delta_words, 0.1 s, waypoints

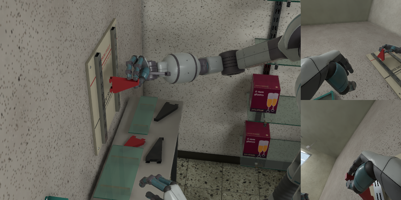R -63 814 1334, -19 11 -98, -23 -97 -7, 19, tips 21 36 153, 28 72 155, 5 79 154. L -9 954 902, -75 25 61, 19 97 -16, 31, tips 22 -32 153, 30 -83 155, 6 -84 154. Base. Camera 1256, 0 56 83, 100 0 0

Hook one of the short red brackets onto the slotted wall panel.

R left 18 up 18 away 14 tipnear 8 tipleft 1 close 15t502528490i501482493m501491497 L up 1 away 1 tipaway 0 open 1t500500500i500500500m500500500 B500500500
